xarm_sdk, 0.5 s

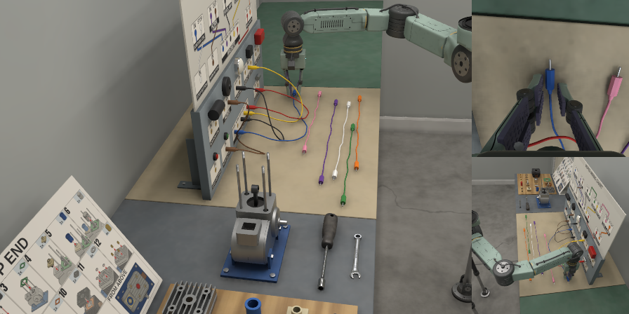R 775 -227 21, 0 -1 -100, -100 -5 0, 20. Base. Camera 513 1501 812, 24 -82 -52, -97 -23 -8
arm.set_servo_cartesian([774.7, -226.5, 21.3, 179.9, -0.4, -86.9])
arm.set_gripper_position(139)
base.move(0.0, 0.0, 0.0)

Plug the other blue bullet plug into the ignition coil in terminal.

arm.set_servo_cartesian([774.6, -226.0, 19.7, 180.0, -0.4, -86.8])
arm.set_gripper_position(0)
